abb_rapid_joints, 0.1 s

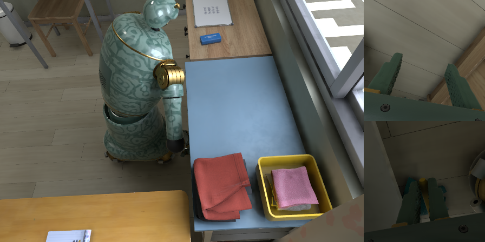R joints 6 41 -49 88 17 -51 5, 222 -298 200, 2 -5 -100, -92 40 -3, 12. L joints 19 46 -56 105 25 -62 -19, 325 240 268, 14 -6 -99, 98 -13 14, 60. Torso joints 4. Base. Camera -56 -975 1695, 20 51 -83, 89 -45 -6
T_ROB_R: MoveAbsJ [6.4,40.6,-48.6,88.4,16.7,-51.3,4.5], vmax, fine, tool0;
T_ROB_R: g_MoveTo 11.9;
T_ROB_L: MoveAbsJ [18.5,45.9,-55.6,104.8,24.9,-61.9,-18.9], vmax, fine, tool0;
T_ROB_L: g_MoveTo 60.3;
Set_torso [4.4];
Set_base [0.0,0.0,0.0];

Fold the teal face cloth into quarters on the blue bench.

T_ROB_R: MoveAbsJ [5.3,40.7,-47.7,85.7,15.4,-49.5,5.8], vmax, fine, tool0;
T_ROB_R: g_MoveTo 0.0;
T_ROB_L: MoveAbsJ [21.7,41.7,-57.4,101.6,28.2,-61.3,-22.4], vmax, fine, tool0;
